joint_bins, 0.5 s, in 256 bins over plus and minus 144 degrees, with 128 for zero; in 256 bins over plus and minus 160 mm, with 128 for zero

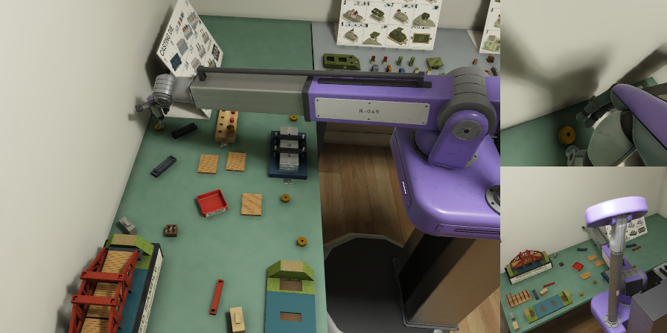R joints 14 79 294 -30 -55 56, 858 -267 47, -1 1 -100, 53 -85 -1, 36, tips 16 22 122, 24 74 123, 6 72 122, -9 31 78, -18 32 70. Torso joints 702. Base. Camera 495 736 975, 3 -66 -75, -100 -7 2

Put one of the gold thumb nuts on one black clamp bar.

128 128 132 127 128 129 100 127 127 129 128 128 128 128 129 129 128 128 128 128 128 128 128 128 128 128
